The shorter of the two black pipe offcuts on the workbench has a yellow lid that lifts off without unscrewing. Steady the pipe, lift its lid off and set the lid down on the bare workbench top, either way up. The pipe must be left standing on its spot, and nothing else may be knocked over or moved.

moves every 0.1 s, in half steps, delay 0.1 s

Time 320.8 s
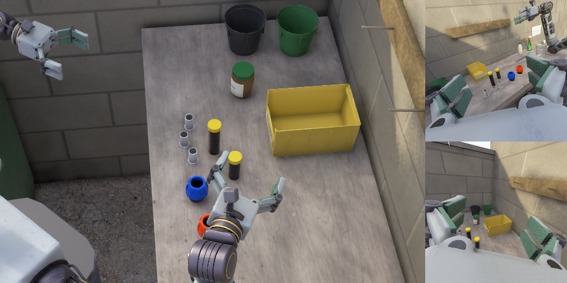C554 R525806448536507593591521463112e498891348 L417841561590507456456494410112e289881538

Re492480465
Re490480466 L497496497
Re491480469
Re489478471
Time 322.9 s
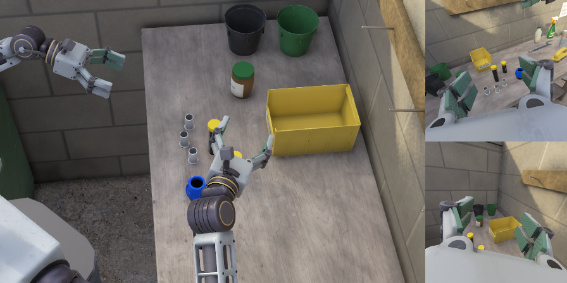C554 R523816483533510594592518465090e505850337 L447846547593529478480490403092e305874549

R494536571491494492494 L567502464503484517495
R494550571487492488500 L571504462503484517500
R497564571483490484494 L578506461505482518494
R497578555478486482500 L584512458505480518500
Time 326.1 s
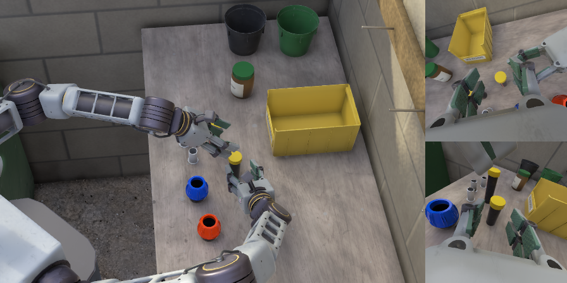C554 R524894509475541588596500527056e512807386 L515871517571568520527500404060e385864541

R482552546501500499500 L519536507
R487536529 L513526504
R492518512 L506510500
hold
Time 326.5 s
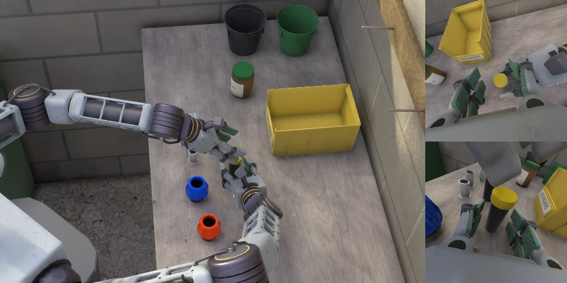C554 R522905518475541588596500527056e516815393 L519879518571568520527500404060e386867539

L496496499
R497494500500500500460
R499496501500500500460
R499496501500500500460
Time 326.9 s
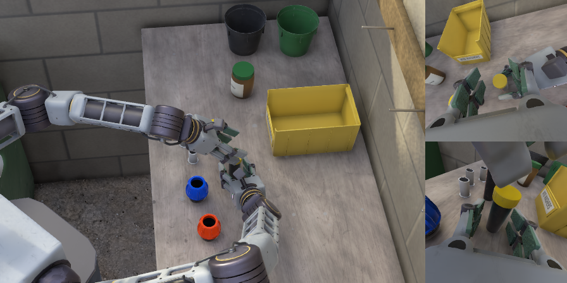C554 R521905518475540588596500527052e516815393 L519879518571568520527500404060e386867539

R497498500500500500460
R496498499499500499470
hold
hold
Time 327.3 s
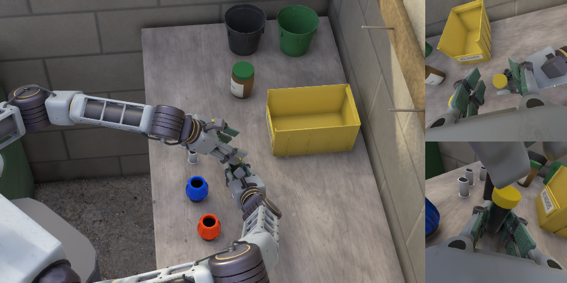C554 R521905518475541588596500527030e516814393 L519879518571568520527500404060e386867539

hold
L507516504500500500496
L517534505500500500494
L513538504
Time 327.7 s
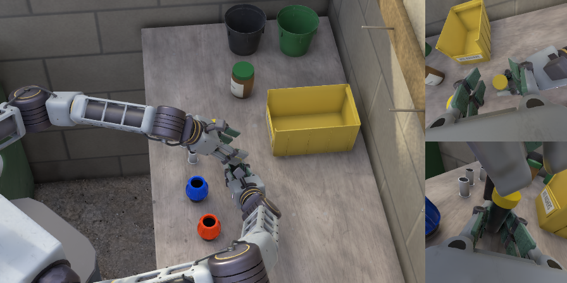C554 R521905518475541588596500527030e516814393 L521883518571568520527500404054e387868538

L503526503
L497510500
L496500499
hold
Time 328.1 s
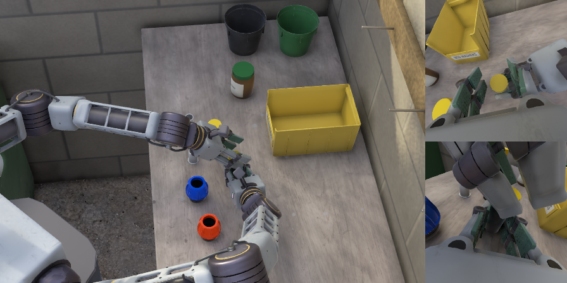C554 R521905518475541588596500527030e516814393 L522887519571568520527500404054e387870538

L497498500500500500460
L497496500500500500460
L497496500501500499460
L497496500501500499464
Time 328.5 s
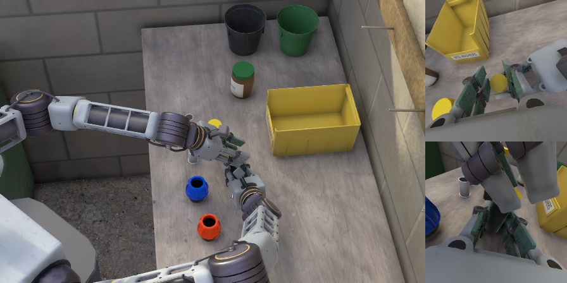C554 R521905518475541588596500527030e516814393 L522887519571567520527500404036e387870538

L497494500
R497500500 L497490500
R497502500 L497482500
L496474499
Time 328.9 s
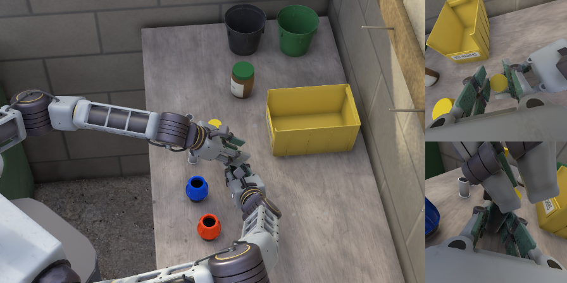C554 R521904518475540588596500527030e516815393 L522887519571568520527500404036e387869538

L496464499
R497502497500500500500 L496466499
R497500497 L497466500
L497466500
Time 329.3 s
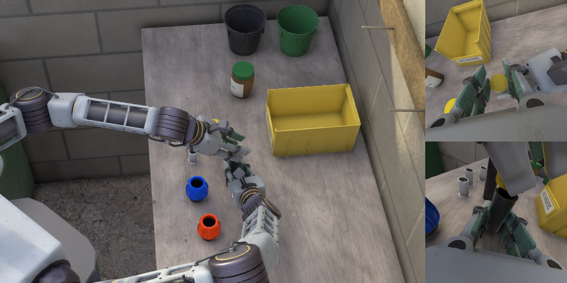C554 R522905518475540588596500527030e516815393 L522879519571567520527500404036e388866538

R496498499 L497468500
L499480499
hold
hold
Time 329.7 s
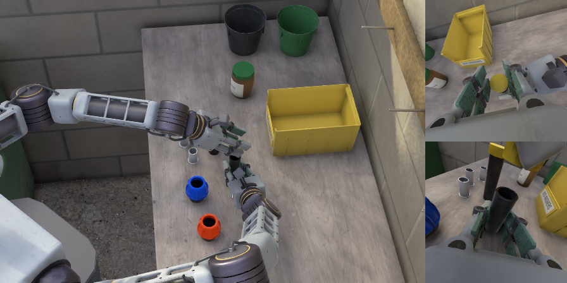C554 R521905518475540588596500527030e516815393 L522876519571567520527500404036e389864538

hold
R499498499500500500526 L498482517500502500500
L500468535500504500500
L502468562500508500500
L503478582500510500500
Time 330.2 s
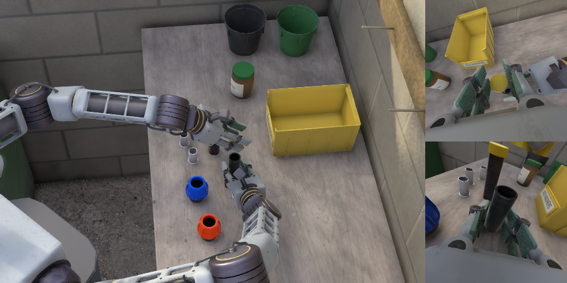C554 R522905518475540588596500527055e516815393 L523872524571567518525500403036e388862539

R497486494 L503486596499510499500
R500474486e497490486 L504492597499508499500
R506452467e492478465 L504502595501508499500
R510436449e482460452 L504512589501508499500
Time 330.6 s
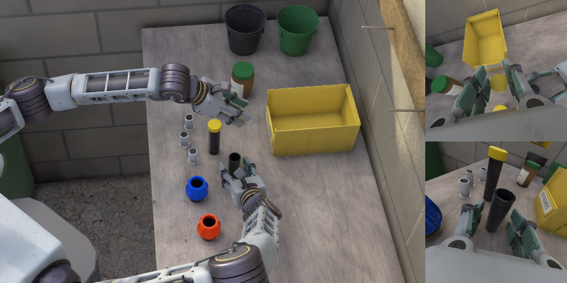C554 R522902516475541588596500527056e515812388 L524870544573568513518500402036e386860541

R514426442 L504526581501508499500
R514426439e469450451 L502542574500510500500
R512434443e472460454 L500562561500510500500
R511444450e474466467 L498580542501508499500
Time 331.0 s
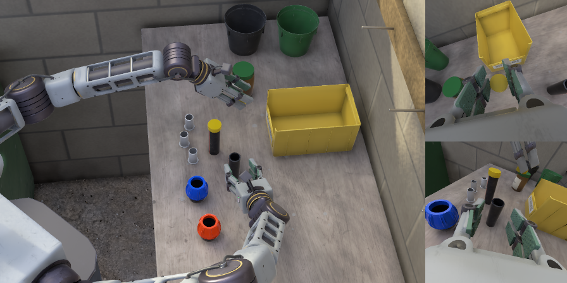C554 R526887503476540588596500527056e508802375 L526878561573568507510500401036e386862540

R508462469e483476484 L498590523501508499500
R500482486 L499592510500508500500
L499580501500508500500
R499498499 L496568499500506500500
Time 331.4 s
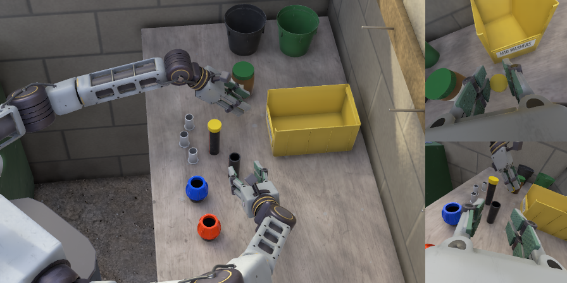C554 R527881497475541588596500527056e506799372 L526897566574568503504500400036e386870538

L494546500500504500500
L496526499
L496510499
hold
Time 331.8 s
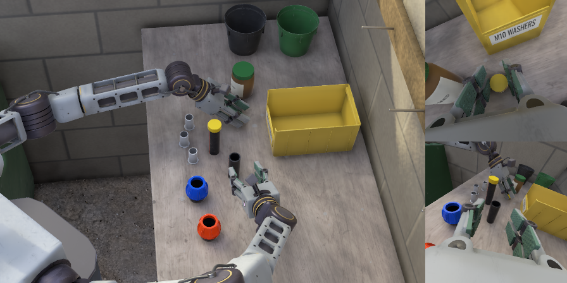C554 R527881497475541588596500527056e506799372 L526907566574567501501500400036e386873537

hold
L496498499500500500524
hold
hold
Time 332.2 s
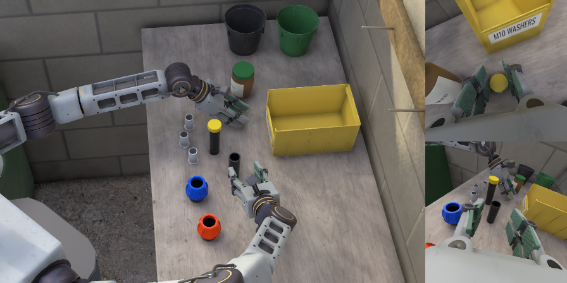C554 R527881497475541588596500527056e506799372 L526907566574567501501500400046e386873537

hold
hold
L496484499
L496468499
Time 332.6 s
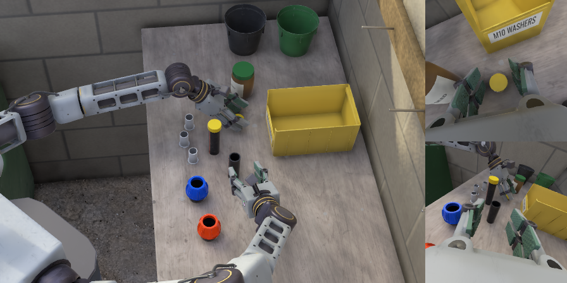C554 R527881497475541588596500527056e506799372 L526906566574568501501500400060e386873537

L490446499
L482428499
L473420499
L465420500
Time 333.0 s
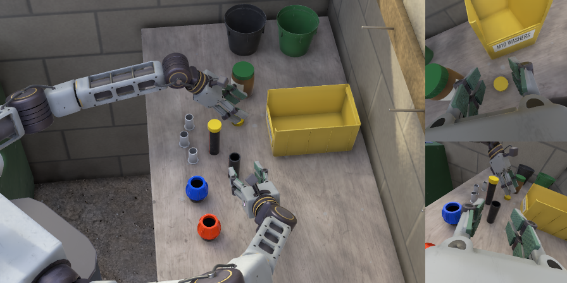C554 R527881497475541588596500527056e506799372 L523893566574567501501500400060e383869541

L460434498
L462446500
L473468499
L487486499
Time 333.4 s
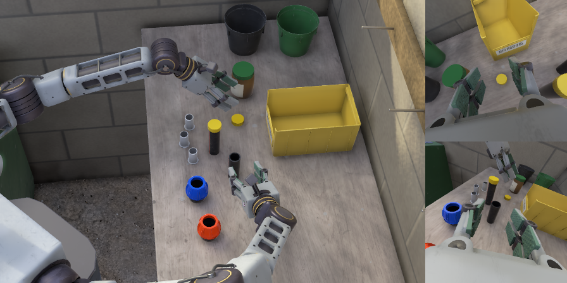C554 R527881497475541588596500527056e506799372 L516882566574567501502500400060e377866546

hold
hold
hold
hold
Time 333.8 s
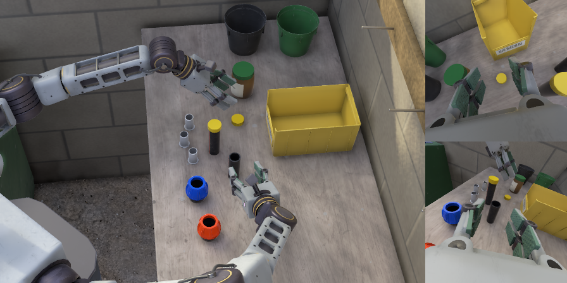C554 R527881497475541588596500527056e506799372 L516882566574568501501500400060e377866546

hold
hold
hold
hold
